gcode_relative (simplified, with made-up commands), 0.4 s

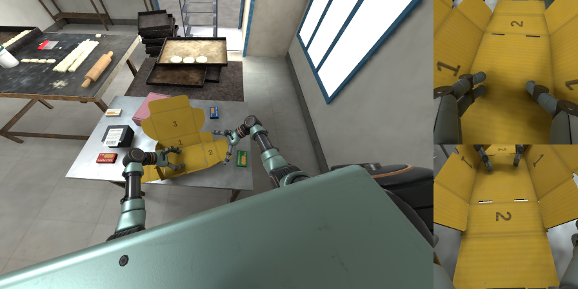R 494 -132 27, 0 78 -63, 100 0 1, 126, tips 0 -101 126, 12 101 130, -12 100 130. L 491 79 22, 15 -69 -70, -99 -12 -10, 61, tips 0 40 145, 12 -38 147, -12 -39 147. Base. Camera 114 -19 736, 49 -14 -86, -28 -96 0

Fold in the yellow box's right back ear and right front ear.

T1 G91 G1 X2.9 Y31.3 Z-4.7 A0.1 B0.1 C0.0 S126.1
T1 M100 (thumb) 0.0 11.7 8.4
T1 M100 (index) 0.0 -10.1 6.9
T1 M100 (middle) 0.0 -10.3 7.1
T2 G91 G1 X0.0 Y0.0 Z0.0 A0.0 B0.0 C0.0 S62.7
T2 M100 (middle) 0.0 1.3 -0.4
